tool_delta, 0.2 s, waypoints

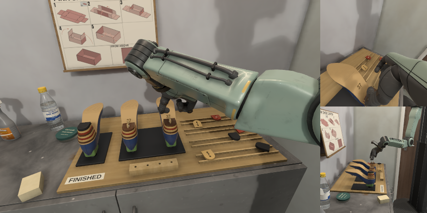R 47 259 503, -11 92 37, 96 0 29, 34, tips 21 19 134, 21 92 135, 8 53 83, -14 49 75. Base. Camera 423, -2 43 90, 100 5 0

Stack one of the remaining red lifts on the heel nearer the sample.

R513543511509499477503t498498503i499503504m500499506r500500504 B500500500
